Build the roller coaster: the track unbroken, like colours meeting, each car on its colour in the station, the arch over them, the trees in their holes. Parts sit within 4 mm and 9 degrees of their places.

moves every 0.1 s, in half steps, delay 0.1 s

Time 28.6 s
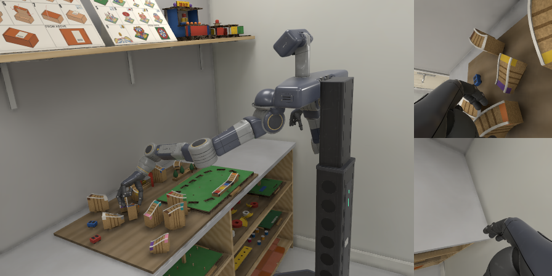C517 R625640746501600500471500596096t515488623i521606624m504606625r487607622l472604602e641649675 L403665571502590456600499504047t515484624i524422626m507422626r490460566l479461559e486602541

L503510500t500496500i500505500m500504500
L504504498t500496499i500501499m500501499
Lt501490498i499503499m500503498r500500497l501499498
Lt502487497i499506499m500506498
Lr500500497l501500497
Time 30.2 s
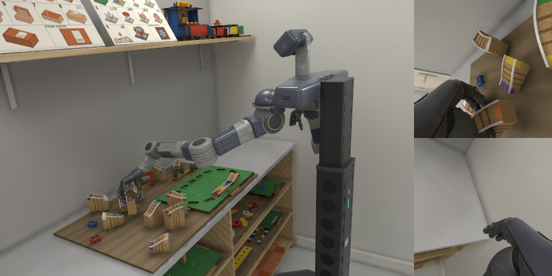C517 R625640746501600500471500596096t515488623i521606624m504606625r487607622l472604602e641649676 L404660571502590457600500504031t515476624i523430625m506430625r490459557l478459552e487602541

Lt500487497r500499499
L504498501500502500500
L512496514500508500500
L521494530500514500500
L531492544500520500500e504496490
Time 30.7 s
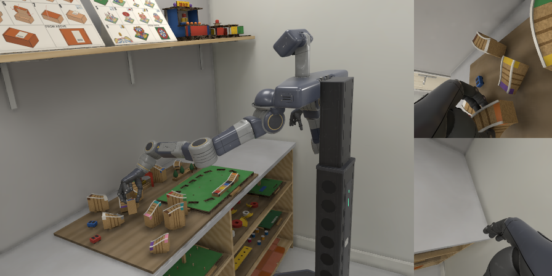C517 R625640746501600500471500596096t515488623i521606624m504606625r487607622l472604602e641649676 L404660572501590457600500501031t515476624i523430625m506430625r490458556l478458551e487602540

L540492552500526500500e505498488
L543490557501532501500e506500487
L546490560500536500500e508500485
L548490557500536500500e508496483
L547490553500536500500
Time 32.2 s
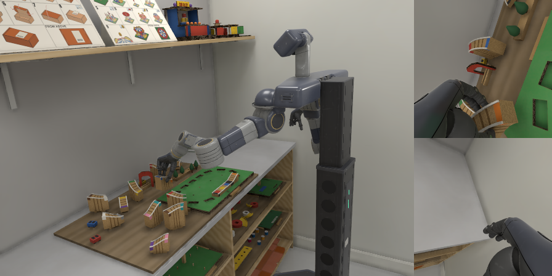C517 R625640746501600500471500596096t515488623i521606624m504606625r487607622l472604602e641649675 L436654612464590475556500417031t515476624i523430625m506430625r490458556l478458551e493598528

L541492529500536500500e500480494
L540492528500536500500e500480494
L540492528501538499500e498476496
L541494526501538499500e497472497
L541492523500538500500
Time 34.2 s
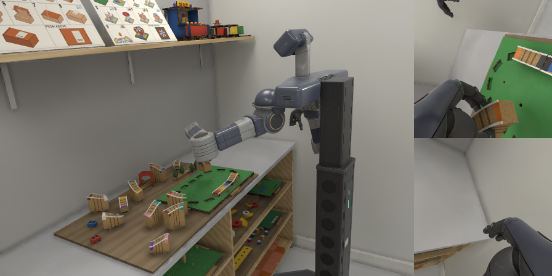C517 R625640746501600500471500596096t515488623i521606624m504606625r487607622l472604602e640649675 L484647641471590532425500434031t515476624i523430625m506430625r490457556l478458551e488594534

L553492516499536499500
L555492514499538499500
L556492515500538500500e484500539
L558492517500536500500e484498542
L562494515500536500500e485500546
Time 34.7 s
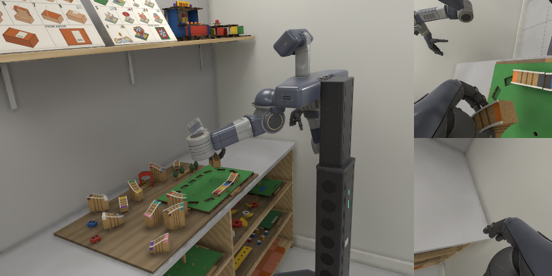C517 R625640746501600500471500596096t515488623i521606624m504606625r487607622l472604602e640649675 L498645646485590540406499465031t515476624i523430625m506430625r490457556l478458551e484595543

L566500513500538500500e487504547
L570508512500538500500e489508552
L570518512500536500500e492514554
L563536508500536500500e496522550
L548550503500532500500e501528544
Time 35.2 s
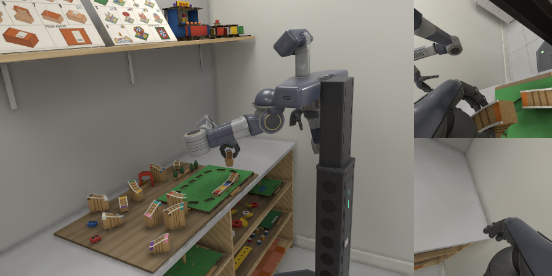C517 R625640746501600500471500596096t515488623i521606624m504606625r487607622l472604602e640649675 L517646650499591542400499500031t515476624i523430625m506430625r490457556l478458551e481597557

L530556500500522500500e504530528
L514552496500512500500e506528514
L504538496e506520505
L500524494e503510500
L500512497
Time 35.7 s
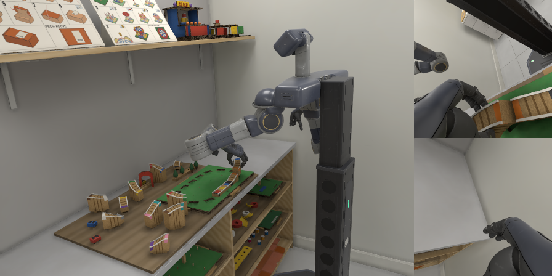C517 R625640746500600500471500596096t515488623i521606624m504606625r487607622l472604602e640649675 L525660651507591542402499518031t515476624i523430625m506430625r490457556l478458551e482604564

L500502497
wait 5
L500500497
hold
hold
hold
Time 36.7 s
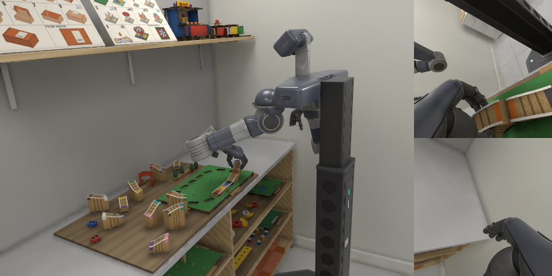C517 R625640746501600500471500596096t515488623i521606624m504606625r487607622l472604602e641649675 L524661651507591542402499518031t515476624i523430625m506430625r490457556l478458551e482604563

L500500494503498497500
L498500493504498496500
L500502494
L500504497501500499500
L500508497
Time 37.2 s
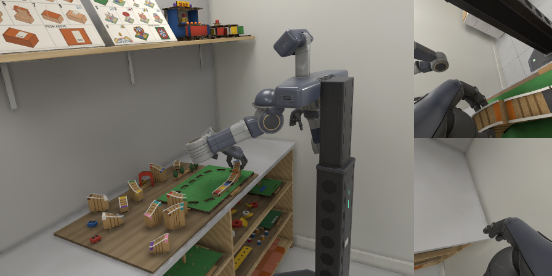C517 R625640746500600500471500596096t515488623i521606624m504606625r487607622l472604602e641649675 L524662650508590543401501517031t515476624i523430625m506430625r490457556l478458551e482606561

L501508499
L501508499
L500510497
L500508497
L501506499
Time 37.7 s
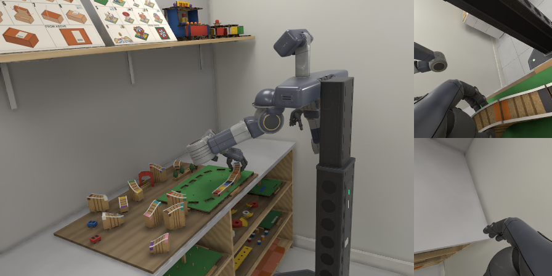C517 R625640746501600500471500596096t515488623i521606624m504606625r487607622l472604602e641649675 L524665650509590543401501517031t515476624i523430625m506430625r490457556l478458551e483608561

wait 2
Lt502490498i499506499m500505499
Lt501497500i500502500m500502500
Lt500501500i500499500m500499500
Lt500502500i500498500m500498500
Lt500503500i500497500m500496500
Li500497500
Lr500500501
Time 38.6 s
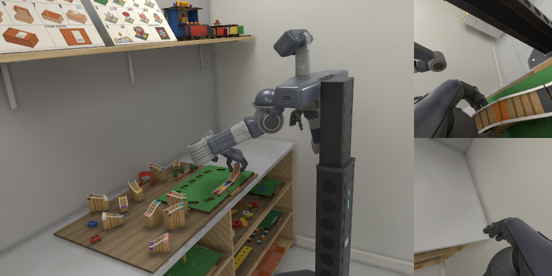C517 R625640746500600500471500596096t515488623i521606624m504606625r487607622l472604602e641649675 L524665650508590543401501517036t515479624i523428625m506427626r490457556l478458551e483608561

Lr500501502l500502504
L501496499t500504500i500497500m500497500r500502506l500501503
L500486497i500497500r500501504l501502506
L499472499r500503504l501501504e494482497
L490456499500496500500r500502504l501501504e493476496
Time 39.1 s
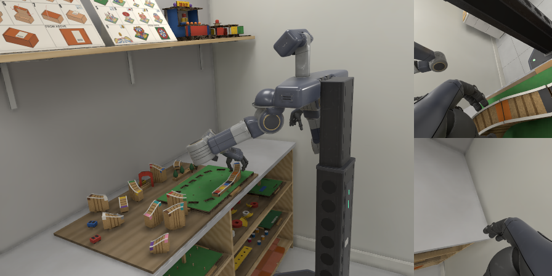C517 R625640746501600500471500596096t515488623i521606624m504606625r487607622l472604602e641649675 L524663650509590544401501517045t514483624i523423625m506423626r490459561l478461556e483608561

L479448500500492500500t501503500i500497500m500497499e492474490
L446458503500480500500i500496500e495476482
L417472506500470500500t500503500i500497500m500497500r500499501e499482475
L407482508500466500500r500499501e501490474
L413486508501464501500t500501500r500499501e502492480
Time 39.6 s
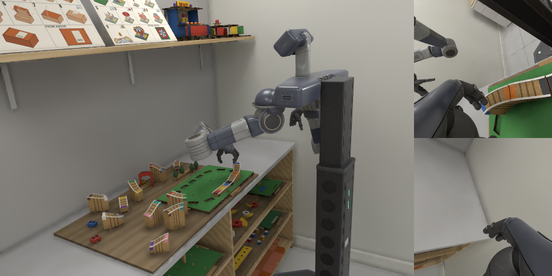C517 R625640746500600500471500596096t515488623i521606624m504606625r487607622l472604602e640649675 L510653651501590544400501499052t515487624i524419625m506419625r490460565l479461559e482601557

L418488507501464501500r500500501e502492480
L424490507500464500500e502492483
L427490507499462501500e501490487
L430490507499462501500e501490487
L431490508500464500500e498490496
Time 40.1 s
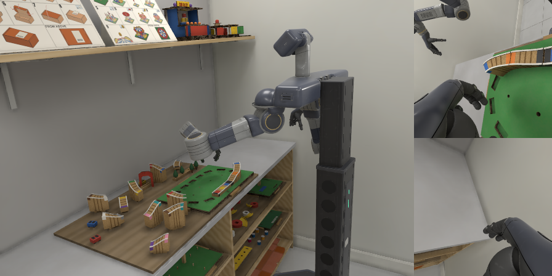C517 R625640746501600500471500596096t515488623i521606624m504606625r487607622l472604602e640649675 L487650654485590541406501465053t515487624i524419625m506419626r490460566l479461559e482599552

L431490508501464501500e498490496
L432492506500464503500e497488500
L432492506499464501500e497488503
L432490506500464500500e497488503
L431490508501464501500e495484509
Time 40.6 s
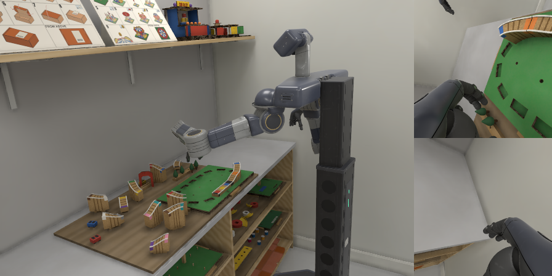C517 R625640746501600500471500596096t515488623i521606624m504606625r487607622l472604602e640649675 L467648656472590533424500435053t515487624i524419625m506419626r490460566l479461559e482596551

L428490508500464500500e494482513
L428490508500462500500e494484516
L425490508499462501500e494480519
L421490510500464503500e492484530
L413490510501464501500e492484536
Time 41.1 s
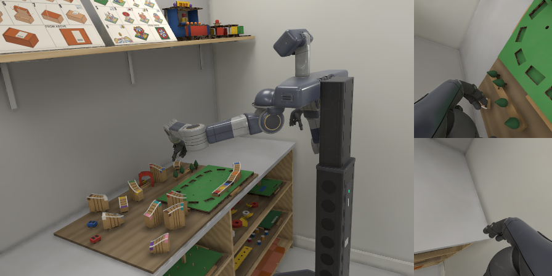C517 R625640746501600500471500596096t515488623i521606624m504606625r487607622l472604602e640649675 L446645658462590521452500413053t515487624i524419625m506419626r490460566l479461559e480591555

L410492511500466500500
L418498507500470500500
L432504506501478501500
L453512504500488503500
L475516501499494501500
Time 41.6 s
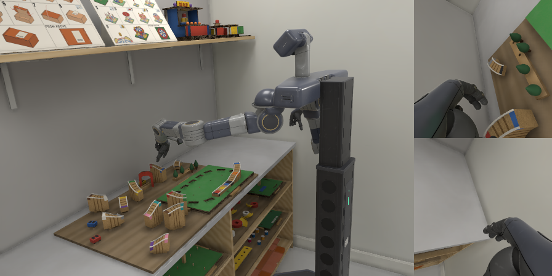C517 R625640746501600500471500596096t515488623i521606624m504606625r487607622l472604602e641649675 L423646661458590510477500403053t515487624i524419625m506419626r490460566l479461559e478590567

L490510499
hold
L501500499
hold
hold
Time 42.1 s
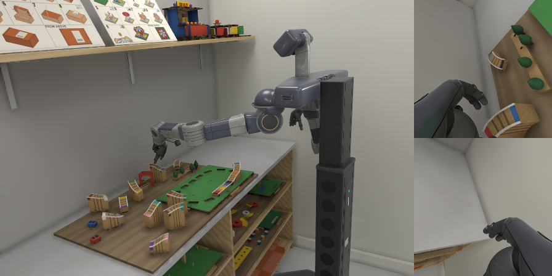C517 R625640746501600500471500596096t515488623i521606624m504606625r487607622l472604602e641649675 L421648661458590509478500402053t515487624i524419625m506419626r490460566l479461559e479591569

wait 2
L503506497
L501518499
L501532499e502514510
L503542500
L501544499
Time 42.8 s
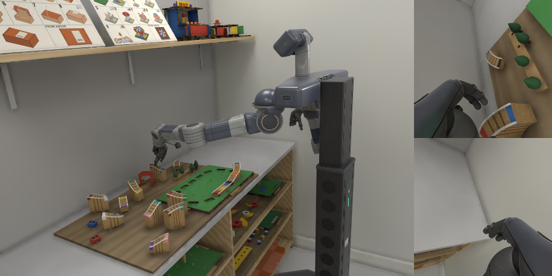C517 R625640746501600500471500596096t515488623i521606624m504606625r487607622l472604602e640649675 L421653661458590509478500402053t515487624i524419625m506419626r490460566l479461559e479594570

L501536499501500501500t500496500i500504500m500504500
L503526497t500488500i500512500m500512500
L503516497t500488500i500512500m500512500
Lt500489500
Lt500502500i500501500
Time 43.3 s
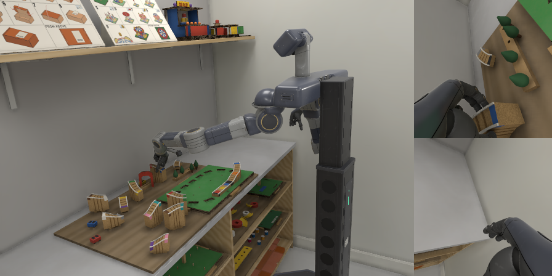C517 R625640746501600500471500596096t515488623i521606624m504606625r487607622l472604602e640649675 L421661661457590510478500402034t515478624i524429626m506429626r490460566l479461559e480599571

Lt500496499i500503499m500503499
Lt501490498i499505499m500505498r500499498l500499498
Lt501485497i499506499m500506498r500500497l501500497
Lr500500497l501500497
Lt501485497i500508499m500508498r500500497l501500498
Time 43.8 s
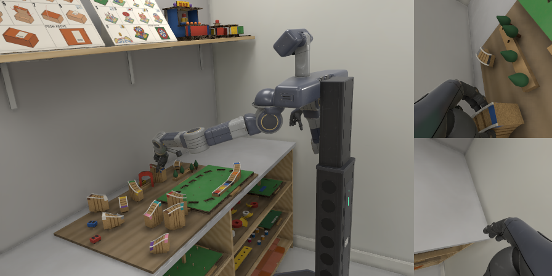C517 R625640746501600500471500596096t515488623i521606624m504606625r487607622l472604602e640649675 L421661661457590510478500402031t515477624i523431626m506431625r490460563l479461557e480599571

L501498499i500508498r500500497l500500498
L501492499r500500497l500500498
L501484499
L501470499r500499497l500499498
L501462499
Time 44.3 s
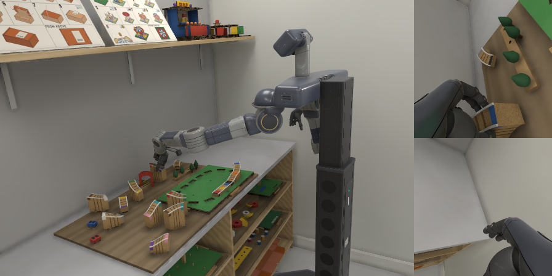C517 R625640746501600500471500596096t515488623i521606624m504606625r487607622l472604602e640649675 L421659661457590510478500402031t515477624i524432625m507431626r491460559l479461554e480598571

L501474499
Lt502485496r499499499l500499498e499486501
hold
hold
L504480498500502500500r500499499l500499499
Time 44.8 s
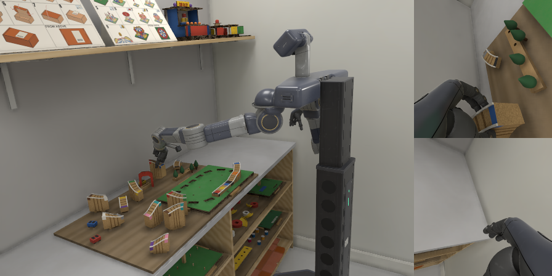C517 R625640746501600500471500596096t515488623i521606624m504606625r487607622l472604602e641649675 L421655661457590510478500402031t515477624i524432625m507431626r490459557l478459551e479594570

L510460498500504500500
L524444497500508500500
L543440501500512500500
L567448503500518500500
L589466505500520500500e501474466
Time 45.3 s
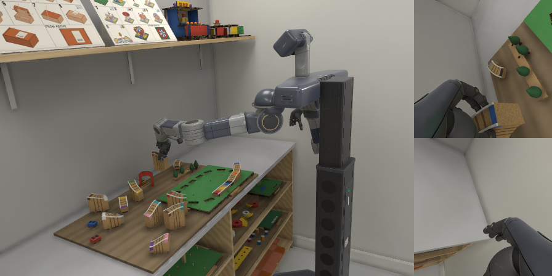C517 R625640746501600500471500596096t515488623i521606624m504606625r487607622l472604602e641649675 L428642662458590513471500404031t515477624i524432625m507431626r490458556l478458551e478589566

L601486507500522500500
L604498507500524500500
L604508507501526499500e503506481
L604510507501526499500e502504489
L605510509500526500500e501502493
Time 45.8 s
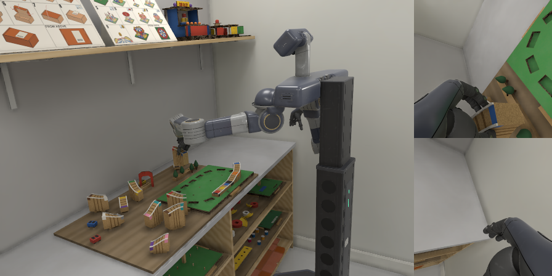C517 R625640746500600500471500596096t515488623i521606624m504606625r487607622l472604602e640649675 L456641664462590522450500414031t515477624i524432625m507431626r490458556l478458551e479586558

L604510507501526501500e500504500
L604510507500526500500
L604510507501526499500
L604512507501526499500e498506514
L604510507500524500500
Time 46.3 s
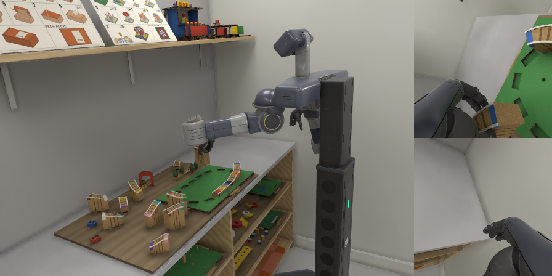C517 R625640746501600500471500596096t515488623i521606624m504606625r487607622l472604602e640649675 L485644667468589532430501429031t515477624i524432625m507431626r490458556l478458551e479587557

L604512507500522500500
L602514506501522499500
L598520502501520499500e498500533
L586524500500514500500e498496536
L568528494500510500500e500504530
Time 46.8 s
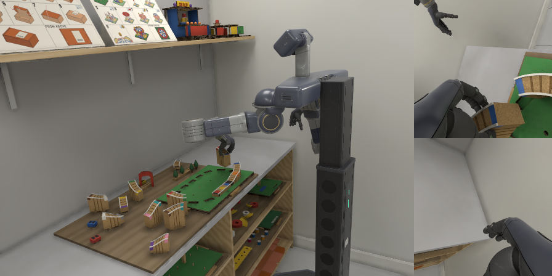C517 R625640746501600500471500596096t515488623i521606624m504606625r487607622l472604602e640649675 L512649669475589538417501444031t515477624i524432625m507431626r490458556l478458551e478587564

L549530490
L528526490
L514518491
L505508494
hold
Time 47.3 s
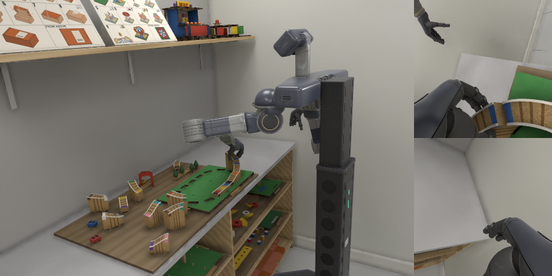C517 R625640746501600500471500596096t515488623i521606624m504606625r487607622l472604602e640649675 L522655668476589539415501447031t515477624i524432625m507431626r490458556l478458551e478588569

hold
L498500496500502500500
L500502494
L500504494
L501506496501500501500
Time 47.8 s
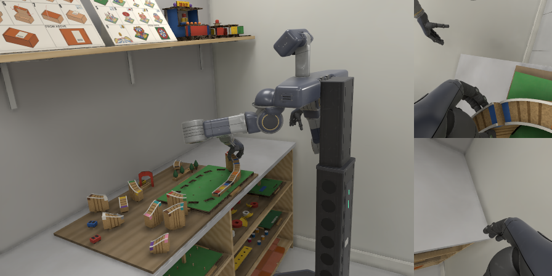C517 R625640746500600500471500596096t515488623i521606624m504606625r487607622l472604602e640649675 L522656667477589539415501447031t515477624i524432625m507431626r490458556l478458551e478589568

L501506499
L501508499
L501508499
L501508499
L501508499
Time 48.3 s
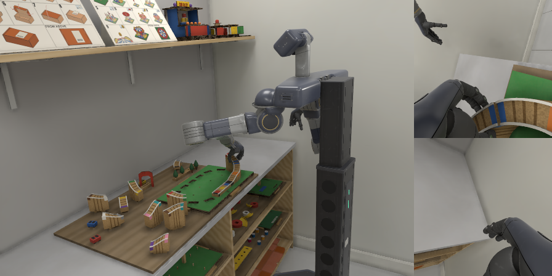C517 R625640746500600500471500596096t515488623i521606624m504606625r487607622l472604602e640649675 L522658667476589539415501447031t515477624i524432625m507431626r490458556l478458551e478590568

L500506497
L500504497
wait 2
Lt502489498i499506499m499506498r500499500
Lt501496500i500502500m500502500
Lt500501500i500499500m500499500r500501500
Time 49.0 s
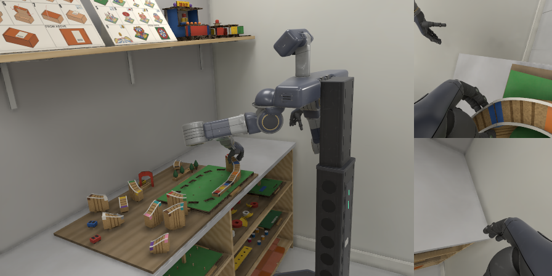C517 R625640746500600500471500596096t515488623i521606624m504606625r487607622l472604602e640649675 L521659667476589539415501447031t515477624i524432625m506431626r490457556l478458551e479591568

Lt500502500i500498500m500498500r500501500
Lt500503500i500497500m500497500
Lt500503500i500496500m500496500
Li500496500m500496500
Lt500501500r500502503l500501501
L503496497t500502500i500496500m500496500r500501506l501502505
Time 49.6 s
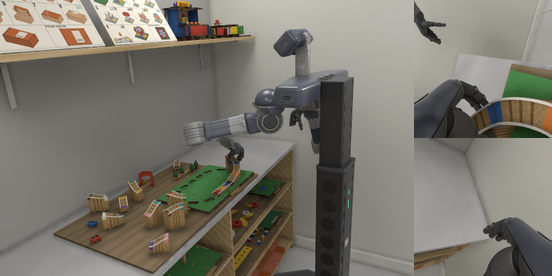C517 R625640746501600500471500596096t515488623i521606624m504606625r487607622l472604602e640649675 L521660667476589539415501447040t515482624i524427626m507426626r490458556l478458550e479591568

L503484497t500502500r500501505l500502504
L501468499r500500503l501501506
L499452499500498500500m500499499r500500502e497468497
L496442496499492499500t500503500i499497500m500497499r500500502l501500504e497454497
L481442494499480499500t500504500r500500502l500500502e498452487
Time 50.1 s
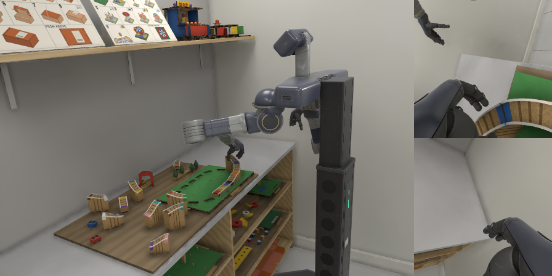C517 R625640746500600500471500596096t515488623i521606624m504606625r487607622l472604602e640649675 L521653667476589539415501447046t515484624i524423626m507422626r490460562l479461557e478587568

L464452489500468500500t500503500i500497500r500500502
L448466486500462500500r500500502
L444478485500462500500
L444484482500464500500
L447490482499464499500
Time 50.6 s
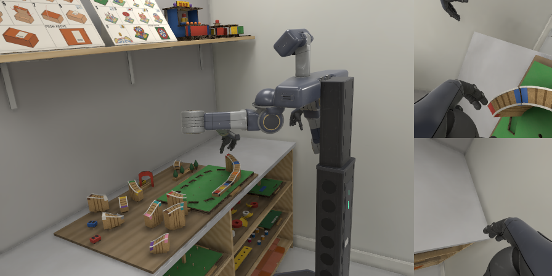C517 R625640746500600500471500596096t515488623i521606624m504606625r487607622l472604602e640649675 L509642664466589529436501423053t515487624i524419626m507420625r490460566l479461559e479577560

L449494481498462496500e503498479
L452496481497462495500
L455496481497464495500
L458498481498464493500
L461500481498462493500
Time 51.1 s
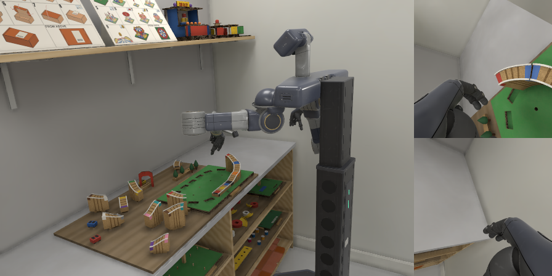C517 R625640746501600500471500596096t515488623i521606624m504606625r487607622l472604602e640649675 L496640659462591515464501407053t515487624i524419626m507420625r490460566l479461559e479577555

L461500481498462493500
L464498481498464493500e501502493
L465498479500464492500e503502494
Re499500501 L466500478500464492500e502504491
L466500478500464492500
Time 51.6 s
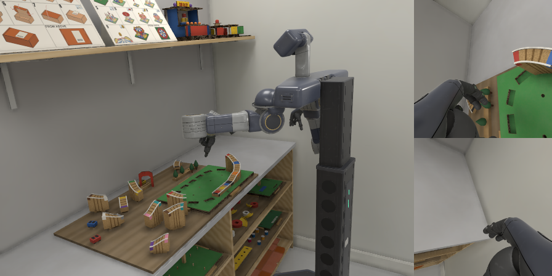C517 R625640746501600500471500596096t515488623i521606624m504606625r487607622l472604602e641650676 L485641654467594501499501400053t515487624i524419626m507420625r490460566l479461559e480579552

L468498479501464493500
L471500479502464491500
L472500477502464491500
L473500476504464493500e502504491
L475498474504464493500
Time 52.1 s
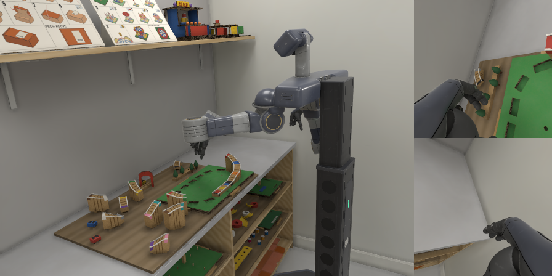C517 R625640746501600500471500596096t515488623i521606624m504606625r487607622l472604602e640649675 L477641648476597492533501406053t515487624i524419626m507420625r490460566l479461559e480582550

L475498474503464494500
L475500474504464493500
L476500473504464493500
L476500473505464494500e503504494
L477500471505464494500
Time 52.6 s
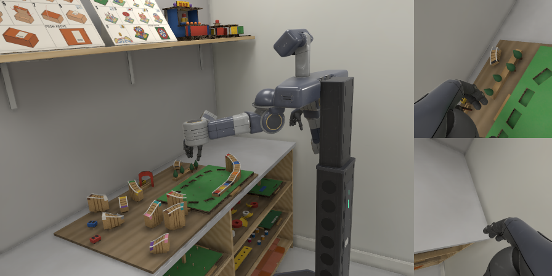C517 R625640746501600500471500596096t515488623i521606624m504606625r487607622l472604602e640649675 L470641641487599490563500423053t515487624i524419626m507420625r490460566l479461559e481584547

L480500471505464494500
L482498473507464495500
L480498471507464495500
L481500470507464495500e504508490
L483500468508464497500e504502493
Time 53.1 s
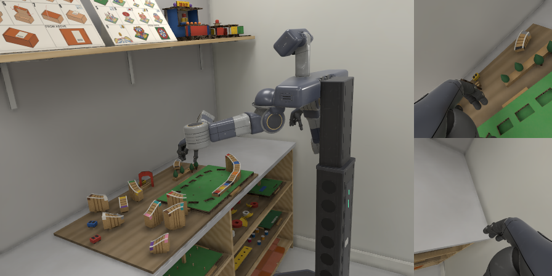C517 R625640746501600500471500596096t515488623i521606624m504606625r487607622l472604602e640649675 L464641634495600493586500449053t515487624i524419626m507420625r490460566l479461559e482587544

L486500468507464498500
L486500468507464498500
L486500468507464498500
L485500465508464500500
L487500464508464500500
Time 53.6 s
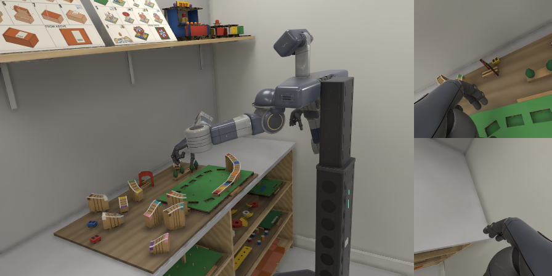C517 R625640746501600500471500596096t515488623i521606624m504606625r487607622l472604602e640649676 L459641626500600500598500482053t515487624i524419626m507420625r490460566l479461559e484589541

L490500464508464500500e505504491
L491500465508464500500
L491500462507464501500
L491500462509464502500
L492498461509464502500
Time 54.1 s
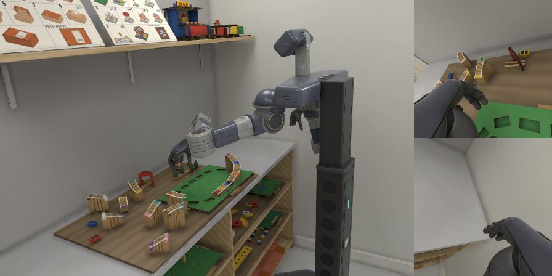C517 R625640746501600500471500596096t515488623i521606624m504606625r487607622l472604602e640649675 L456642616498600508599500517053t515487624i524419626m507420625r490460566l479461559e486592538

L494500459509464502500
L494500459507464504500e507508493
L495500458507464504500e508506488
L498500455507464504500e511510485
L500500455507464504500e511514488
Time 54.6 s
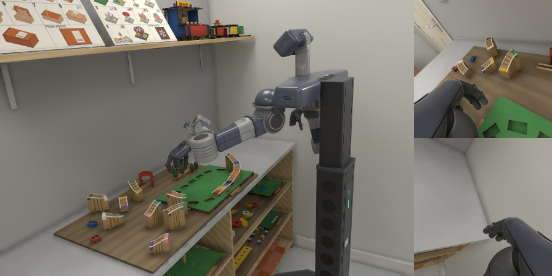C517 R625640746501600500471500596096t515488623i521606624m504606625r487607622l472604602e640649675 L453642606491599514587500550053t515487624i524419626m507420625r490460566l479461559e488596534

L499500453506462505500e509512490
L500500452506464508500e513512482
L503502449506464508500e512494478
L504502447506464508500e512490478
L504502445508466510500e518498474
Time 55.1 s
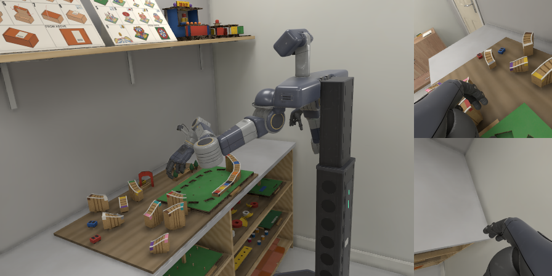C517 R625640746501600500471500596096t515488623i521606624m504606625r487607622l472604602e640649675 L452642593480597516564500577053t515487624i524419626m507420625r490460566l479461559e492598529

L505506443508466512500
L508506440506466514500
L511508440506468514500
L511510443505472512500
L510512450503476511500
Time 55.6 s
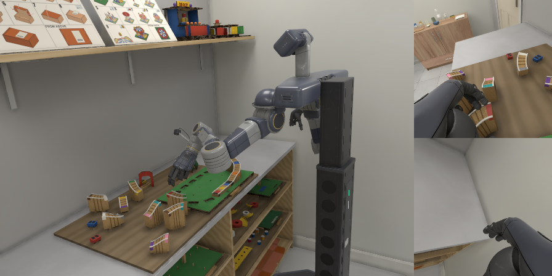C517 R625640746501600500471500596096t515488623i521606624m504606625r487607622l472604602e640649675 L453643577464592514536500593053t515487624i524419626m507420625r490460566l479461559e499601521

L508516464502486507500e522508482
L506518476500494503500e515500486
L504512487
hold
hold
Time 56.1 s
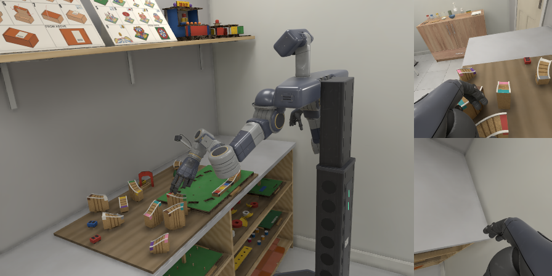C517 R625640746501600500471500596096t515488623i521606624m504606625r487607622l472604602e640649676 L454647568457590511525500597053t515487624i524419626m507420625r490460566l479461559e505603516

hold
hold
L501512499
L501526499
L501538499
L501544499t500495500i500504500m500504500
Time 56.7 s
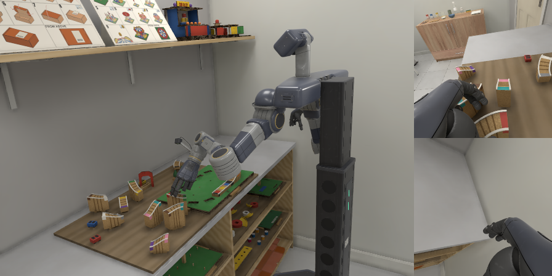C517 R625640746501600500471500596096t515488623i521606624m504606625r487607622l472604602e640649676 L454651568458590511525500597053t515487624i524419626m507420625r490460566l479461559e506605516

L500536500t500488500i500512500m500512500
L501522499t500488500i500512500e500504503
L503510500t500493500
Lt500497499i499502499m500501499
Lt501491498i499503499m499502499r500500497l500500498
